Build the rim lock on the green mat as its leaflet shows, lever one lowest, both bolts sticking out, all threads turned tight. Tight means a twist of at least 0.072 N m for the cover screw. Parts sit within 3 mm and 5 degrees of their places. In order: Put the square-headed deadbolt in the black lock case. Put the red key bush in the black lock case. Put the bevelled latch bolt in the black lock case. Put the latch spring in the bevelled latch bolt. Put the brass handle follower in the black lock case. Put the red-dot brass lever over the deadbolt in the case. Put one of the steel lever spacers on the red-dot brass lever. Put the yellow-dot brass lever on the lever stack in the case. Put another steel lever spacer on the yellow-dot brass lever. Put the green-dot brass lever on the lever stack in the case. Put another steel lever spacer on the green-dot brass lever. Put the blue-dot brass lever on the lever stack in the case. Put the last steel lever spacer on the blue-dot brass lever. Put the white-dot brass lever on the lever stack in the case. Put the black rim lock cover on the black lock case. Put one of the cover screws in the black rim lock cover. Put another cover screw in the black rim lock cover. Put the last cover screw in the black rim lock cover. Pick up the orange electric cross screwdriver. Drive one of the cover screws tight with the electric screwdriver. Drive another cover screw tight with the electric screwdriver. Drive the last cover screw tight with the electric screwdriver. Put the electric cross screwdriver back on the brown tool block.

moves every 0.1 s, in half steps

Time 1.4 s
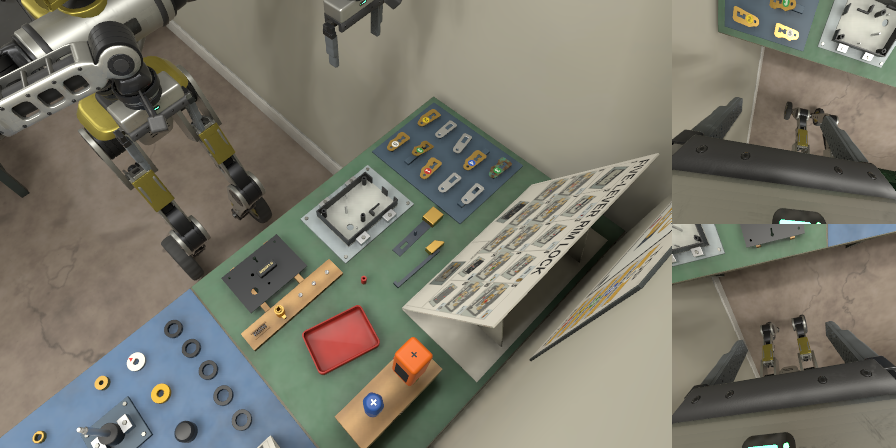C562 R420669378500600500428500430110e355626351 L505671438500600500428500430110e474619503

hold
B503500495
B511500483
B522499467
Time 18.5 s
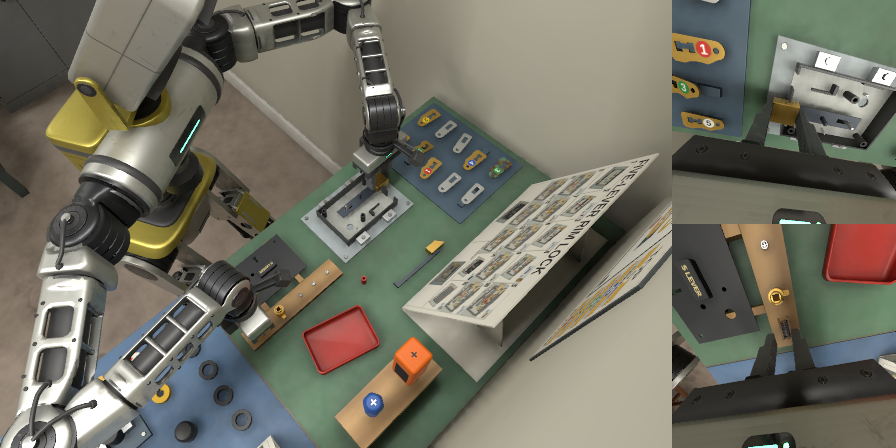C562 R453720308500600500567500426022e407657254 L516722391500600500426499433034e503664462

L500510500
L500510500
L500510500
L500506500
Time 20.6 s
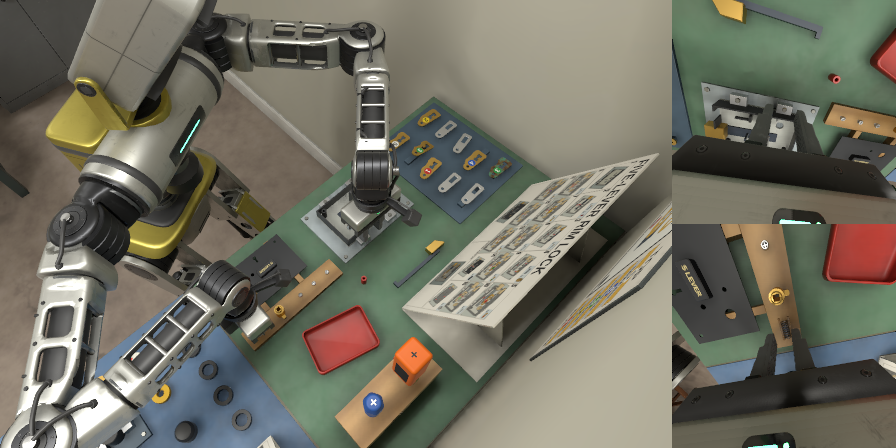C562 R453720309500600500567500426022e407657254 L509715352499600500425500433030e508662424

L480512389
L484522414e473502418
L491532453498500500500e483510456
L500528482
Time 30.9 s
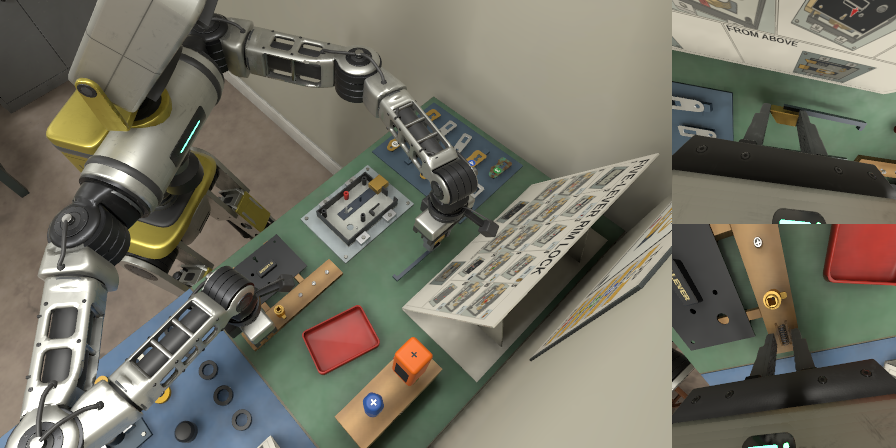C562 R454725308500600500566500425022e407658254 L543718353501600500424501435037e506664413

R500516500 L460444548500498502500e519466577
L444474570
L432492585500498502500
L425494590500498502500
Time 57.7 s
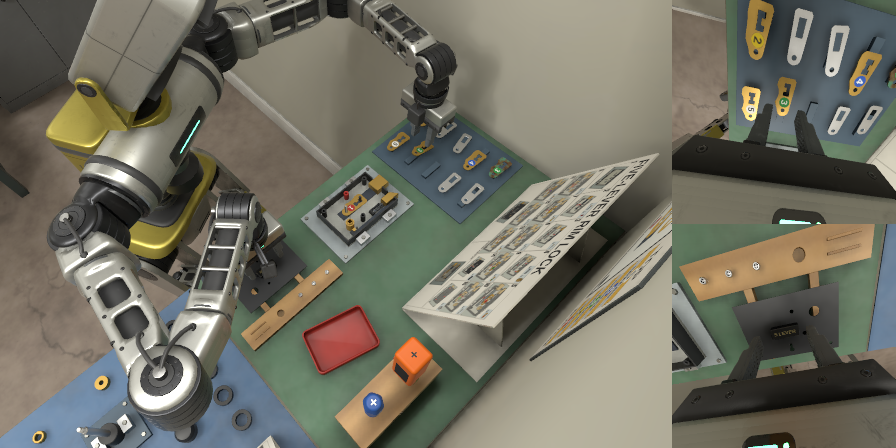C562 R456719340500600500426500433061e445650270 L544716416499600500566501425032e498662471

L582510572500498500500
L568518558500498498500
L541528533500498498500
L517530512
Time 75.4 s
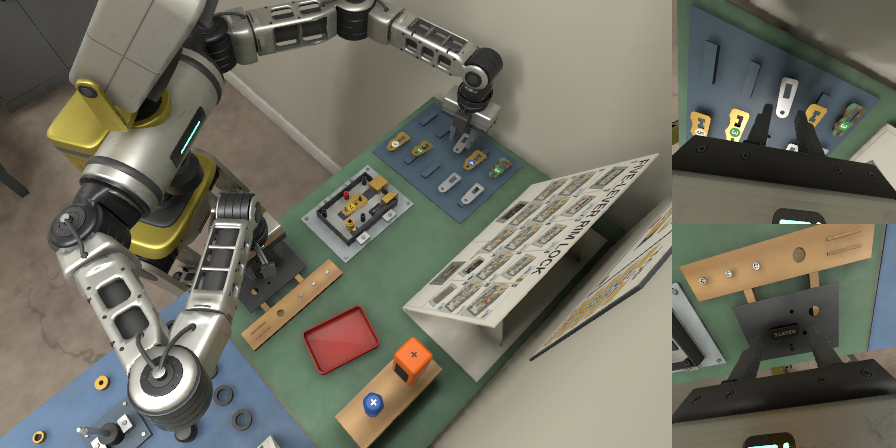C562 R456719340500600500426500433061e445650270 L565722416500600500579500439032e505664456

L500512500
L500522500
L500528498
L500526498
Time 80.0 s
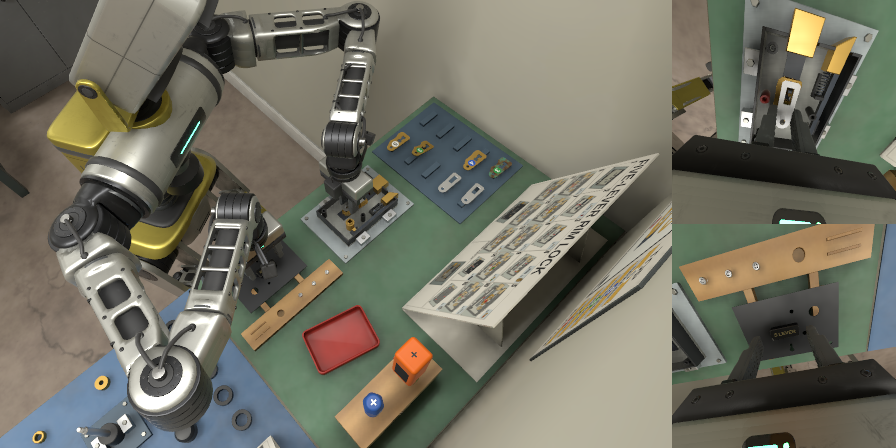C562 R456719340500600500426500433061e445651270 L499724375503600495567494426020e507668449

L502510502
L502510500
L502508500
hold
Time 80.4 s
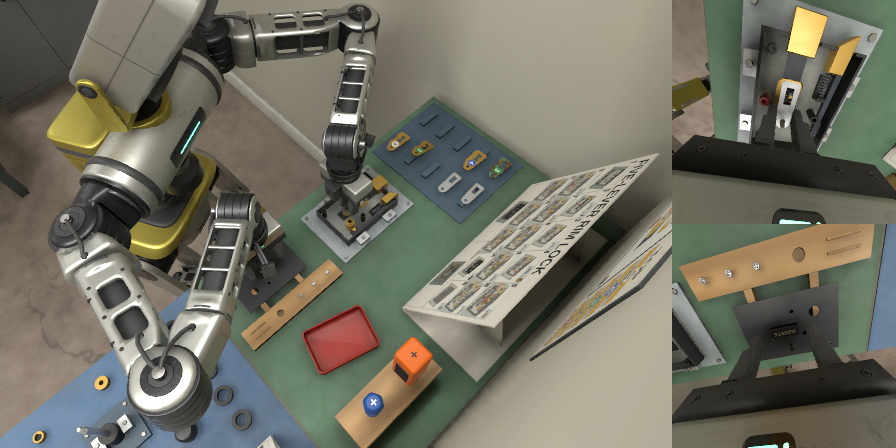C562 R456719340500600500426500433061e445651270 L499725375503600495567494426020e507669449

hold
L500502500500500500510
L500502500500500500506
hold
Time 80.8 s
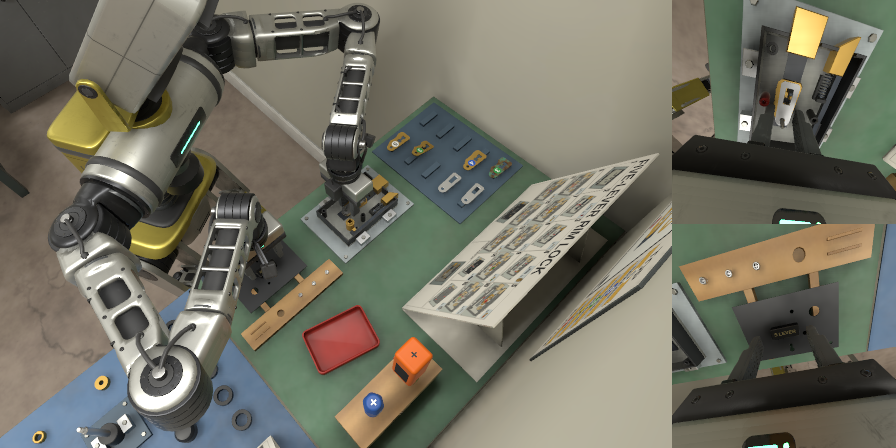C562 R456719340500600500426500433061e445651270 L499725375503600495567494426026e507669449

hold
L500498500
L500486500
L502468502
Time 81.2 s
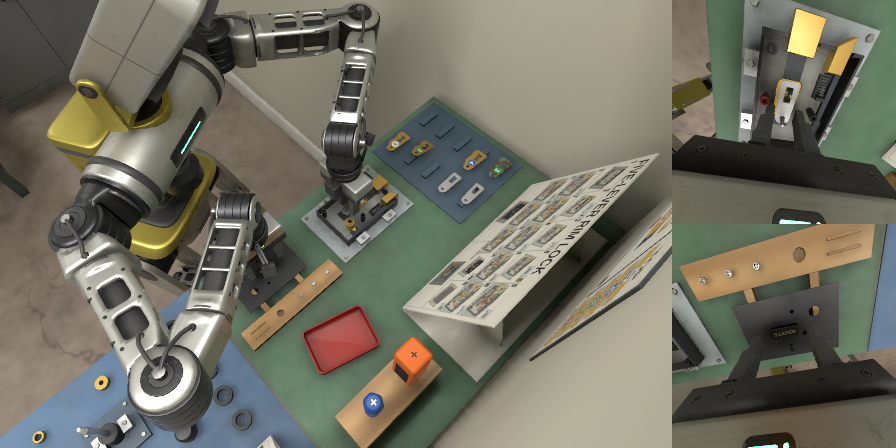C562 R456719340500600500426500433061e445651270 L499723375503600495567494426026e507668449

L511450509500500502500e500470516
L526446521497500506504e495470528
L553466546495502509500e485480561
L575492569495504511503e475500578
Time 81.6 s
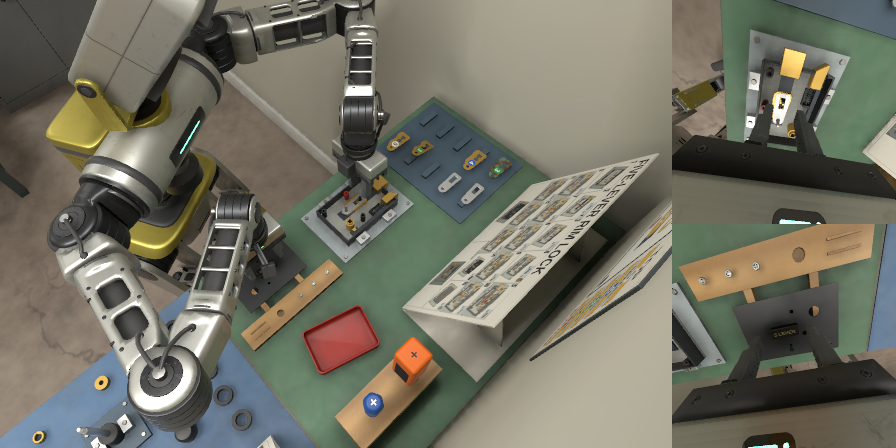C562 R456719340500600500426500433061e445650270 L508715383498600493566496425033e505663456

L586502578492504513500e472508571
L590502579492504513503e473500561
L590504579492504513500
L588504578492506513500
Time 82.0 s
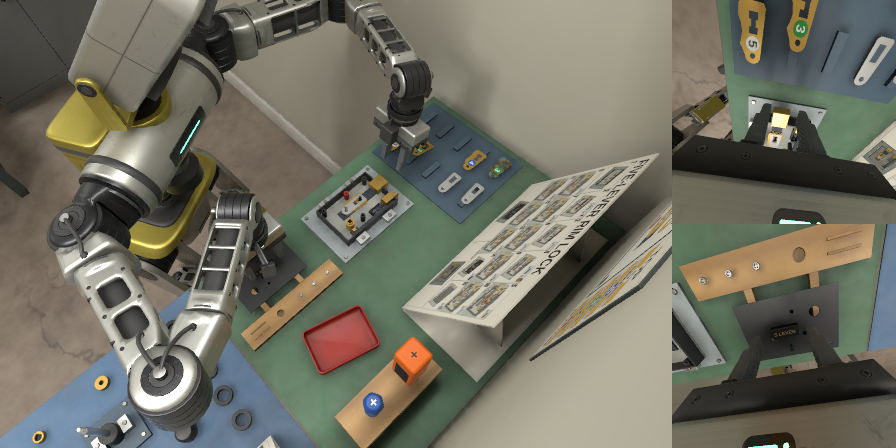C562 R456719340500600500426500433061e445650270 L526715400488598487564498423036e499664470

L582508576495506511500
L575514567495504509500
L549524544497502508500
L524530521500502504503
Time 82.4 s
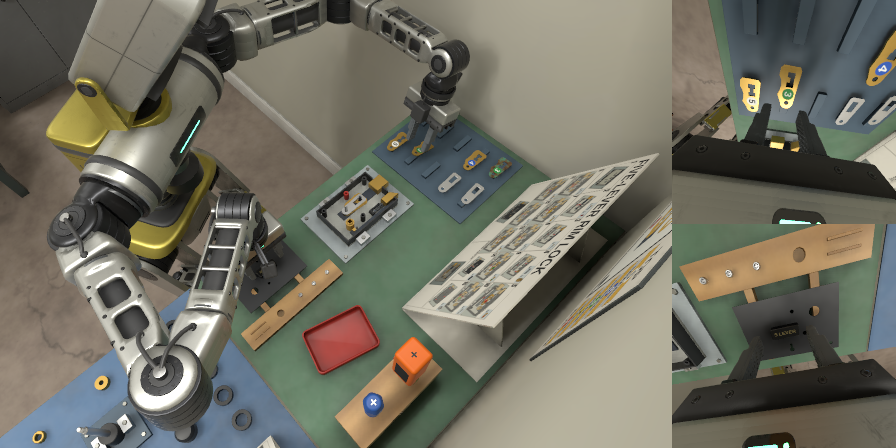C562 R456719340500600500426500433061e445650270 L540719413480597484562500422036e498666472

L507522505
hold
hold
hold
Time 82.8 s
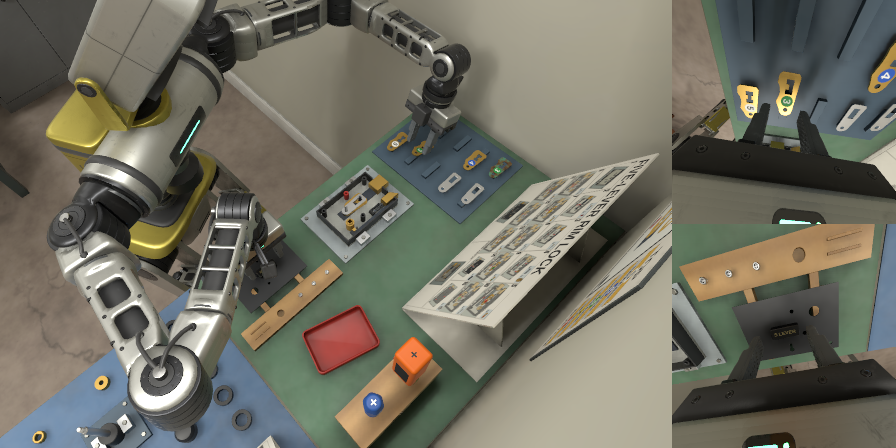C562 R456719340500600500426500433061e445650270 L540721413480597484562500422039e498667471

hold
L500512500
L500522502
L498528500
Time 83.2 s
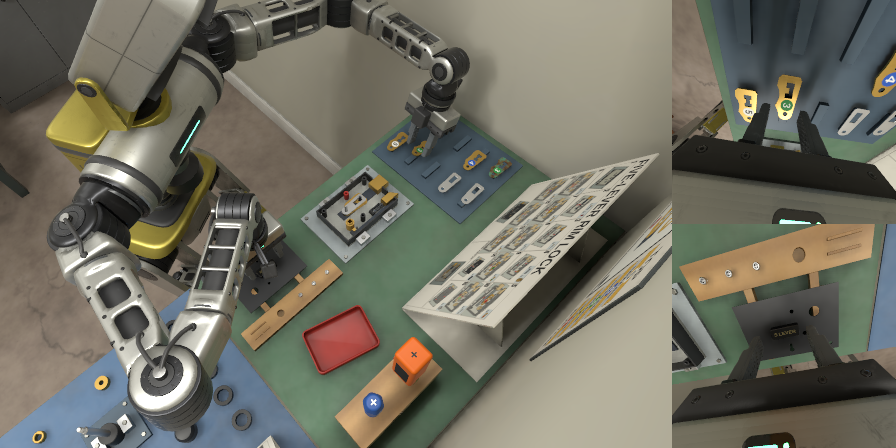C562 R456719340500600500426500433061e445650270 L540724413480597484562500422039e498668471

L496524498500500498500
L496516498
hold
hold
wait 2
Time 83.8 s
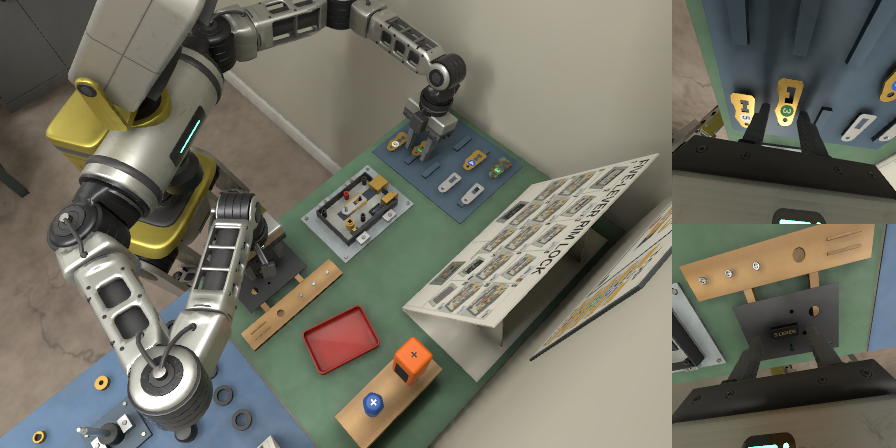C562 R456719340500600500426500433061e445650270 L539727413481597484562499422039e498669471

L500500500500500500483
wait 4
L500500500500500500495
hold
hold
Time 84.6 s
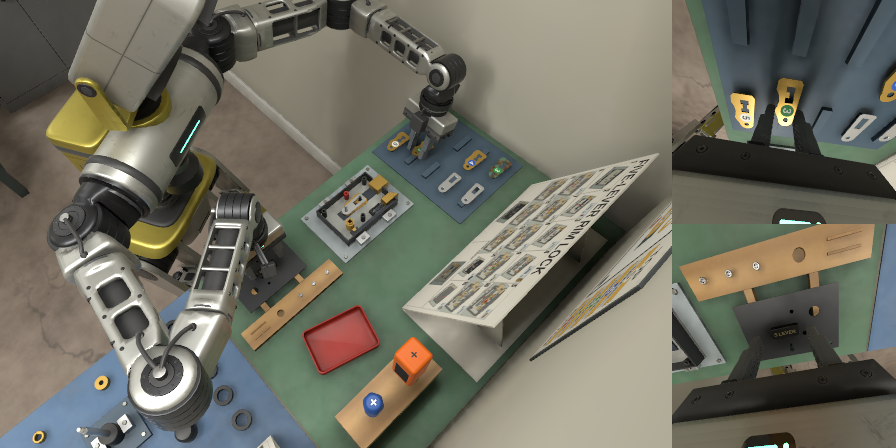C562 R456719340500600500426500433061e445650270 L539727413481597484562499422026e498669471

L500484500
L498466498
L484450484502500498500
L463446468504500496500e504474498
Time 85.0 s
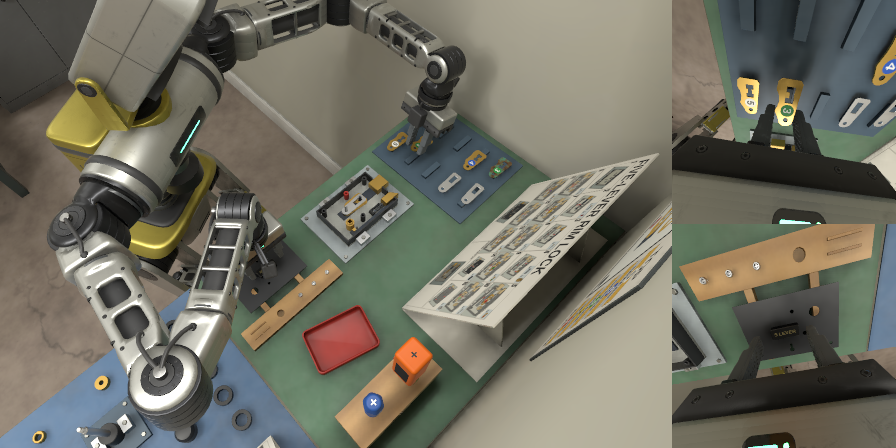C562 R456719340500600500426500433061e445650270 L537719410482597485562500422026e498667471

L440466447507500493500e505482494
L421488431509500491500e510492483
L414500424509502489500e515496472
L414500426509502489500
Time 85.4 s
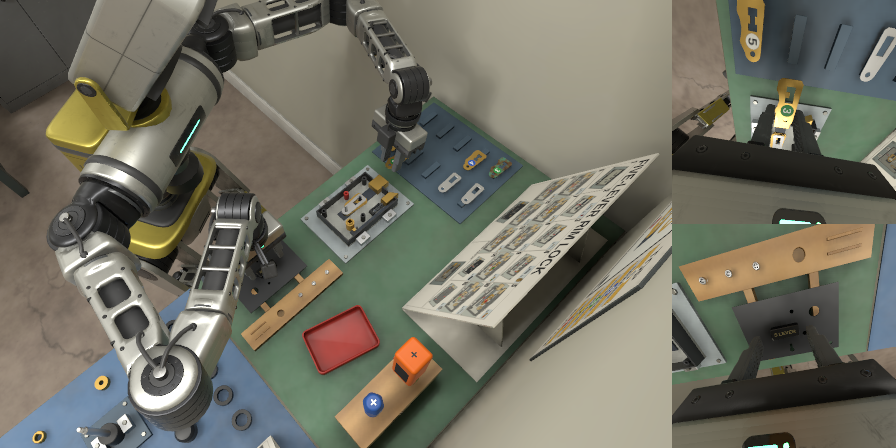C562 R456719340500600500426500433061e445650270 L521716395490599492561500421026e500664468

L414498426509500491500
L416500426509500491500
L420504428509500489500
L427510437509500491500
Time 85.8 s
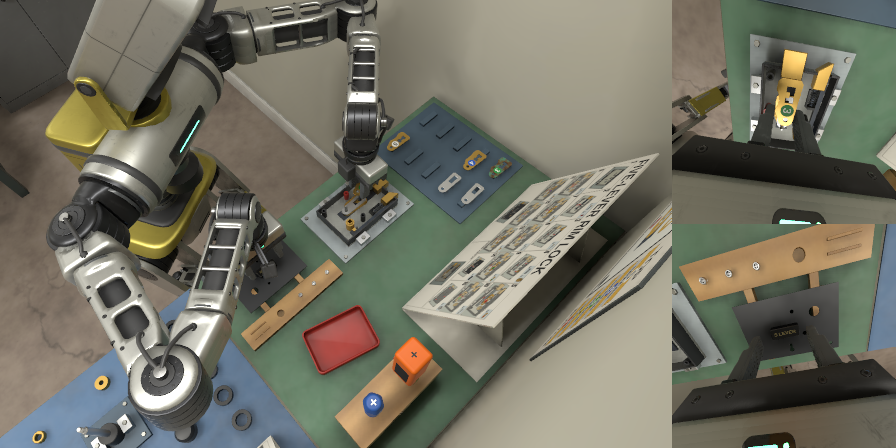C562 R456719340500600500426500433061e445650270 L503717379497600500561501421026e506664454

L452520458505500494500e512502447
L478528481
L494518495500500500500
hold
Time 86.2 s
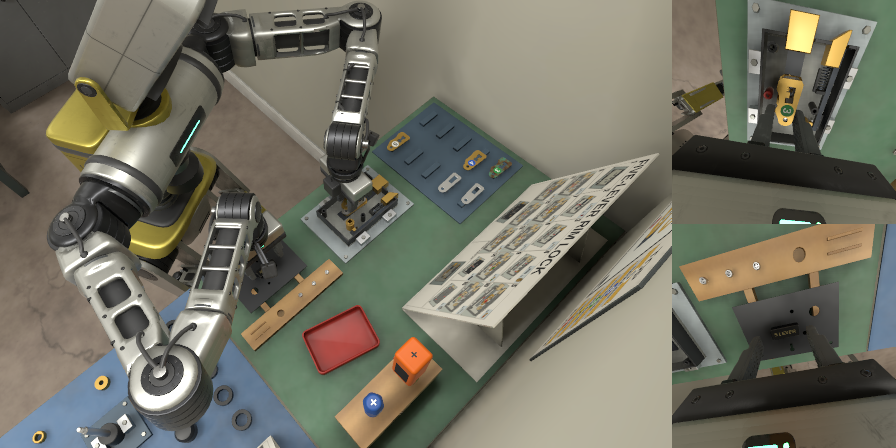C562 R456719340500600500426500433061e445650270 L498721375499600501561502421026e507665446

hold
L500500500
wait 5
L502502500
L502506500
L500510500
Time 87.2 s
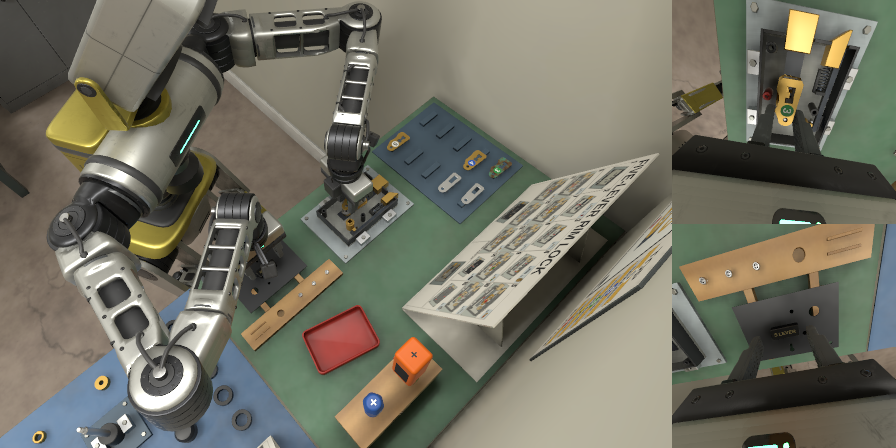C562 R456719340500600500426500433061e445650270 L498722375499600501561502421026e507666446

L500510500
L500510500
L500510500
L500510500
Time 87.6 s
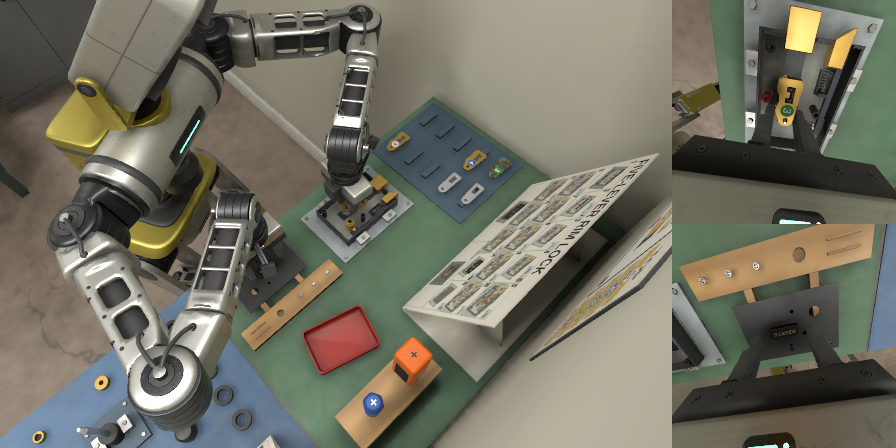C562 R456719340500600500426500433061e445650270 L498724375499600501561502421026e507667446

L500510500
L500510500
hold
L500504500
hold
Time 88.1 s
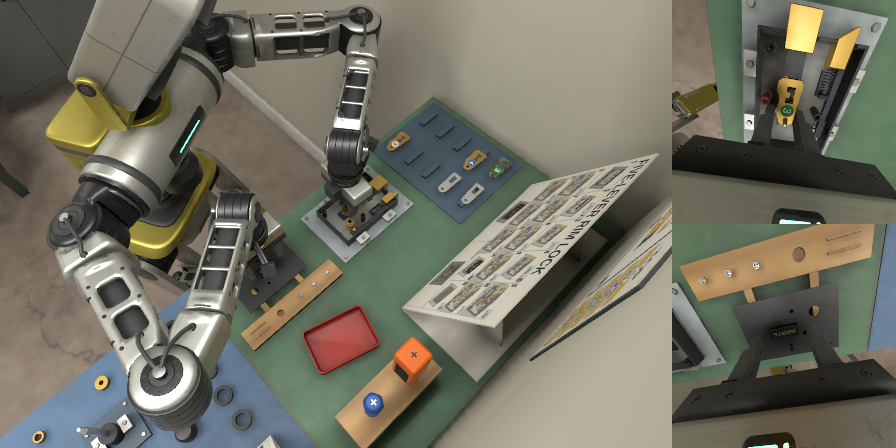C562 R456719340500600500426500433061e445650270 L498725375499600501561502421026e507667446

hold
L500500500
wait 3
L500500500500500500510
L500500500500500500506
hold
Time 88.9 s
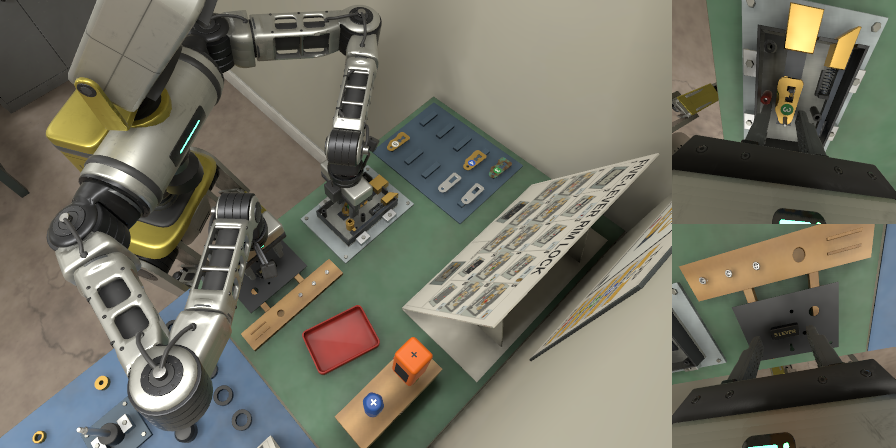C562 R456719340500600500426500433061e445650270 L498725375499600501561502421032e507668446

hold
L500494500
L500482500
L506466503
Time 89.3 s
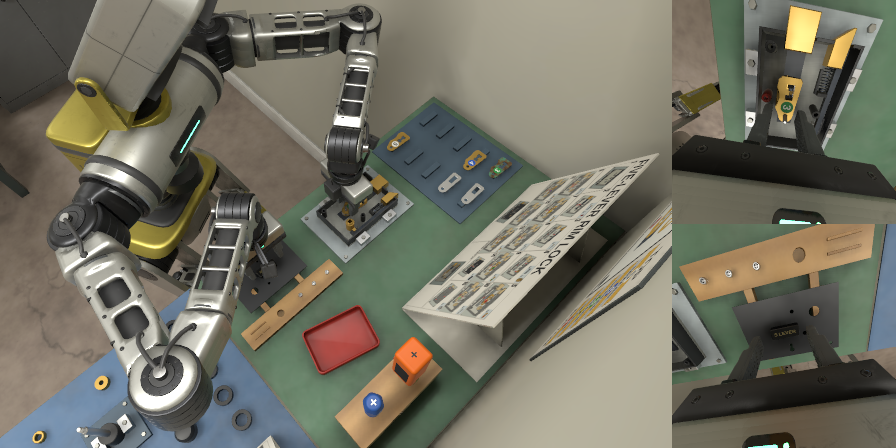C562 R456719340500600500426500433061e445650270 L498722375499600501561502421032e507667446

L520450504
L545450509500498500500
L581474517500496500500
L610496525500496500500
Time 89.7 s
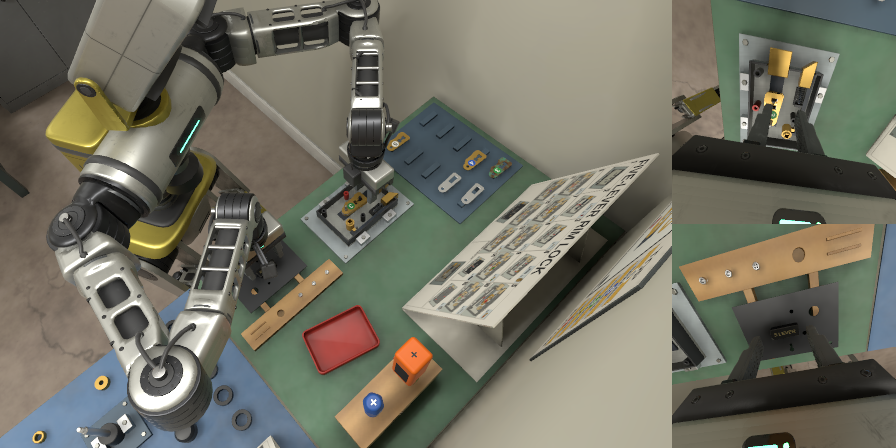C562 R456719340500600500426500433061e445650270 L511714378499600501563502422032e507663449

L620504526500496500500
L620504526498496498500e500494504
L620504526498496498500e500496496
L618506525498496498500e504498482
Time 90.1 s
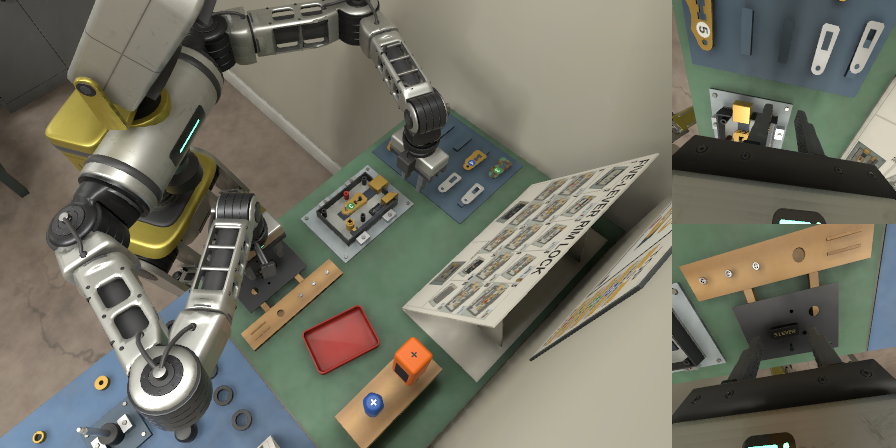C562 R456719340500600500426500433061e445650270 L537715385499600500565501424032e507662450

L612514523500496498500e503502474
L594520519500496498500e504508468
L555530512e502510478
L522532504
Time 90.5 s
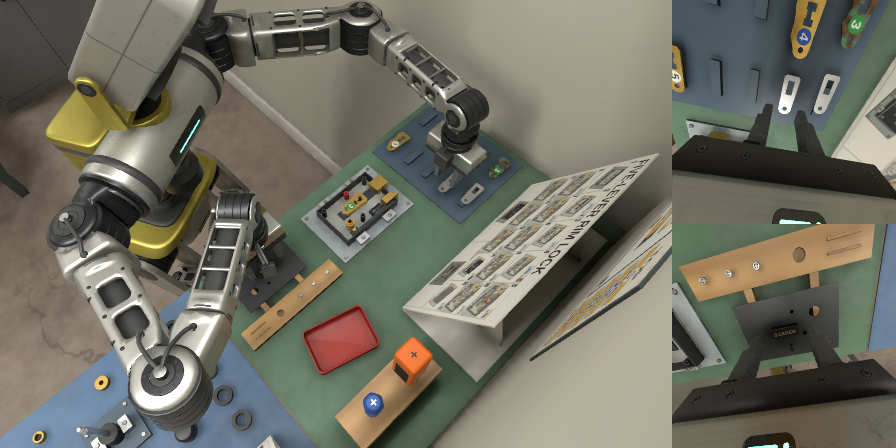C562 R456719340500600500426500433061e445650270 L553720389499600500567501426032e508663444

L506518499
hold
hold
hold
hold
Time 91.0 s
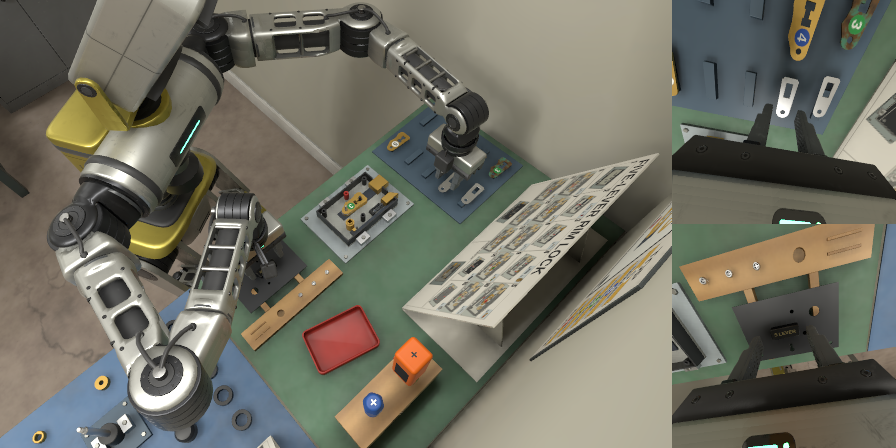C562 R456719340500600500426500433061e445650270 L554721388500600500567500426032e508664444

L500512500
L500524500
L500528498
L500524498
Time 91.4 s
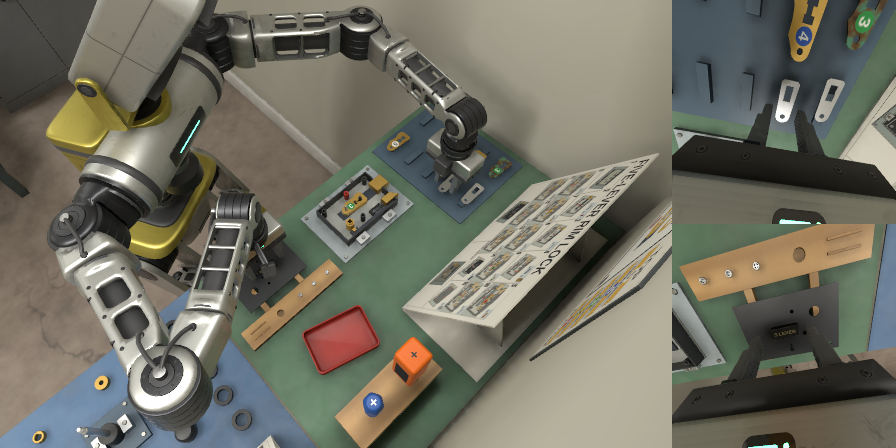C562 R456719340500600500426500433061e445650270 L554725388499600500567501426032e508666443

L500516500
hold
hold
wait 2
L500498500500500500484
